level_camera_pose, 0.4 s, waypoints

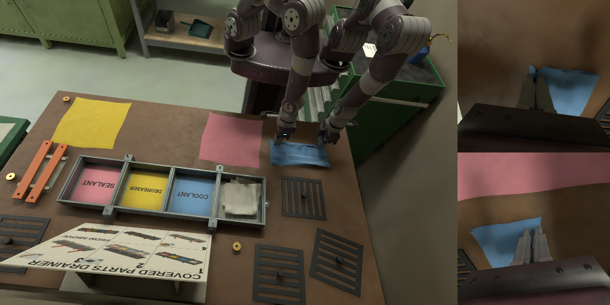R 274 798 563, 0 100 -5, 8 5 100, 8. L 461 798 554, 0 100 -3, -8 -3 -100, 6. Base. Camera 812, 7 85 53, 100 -8 0
R569699391500600495508505600008 L615700388500600497492497400006 B500500500

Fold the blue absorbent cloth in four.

R568699391500600495508505600007 L615698389500600497492497400001
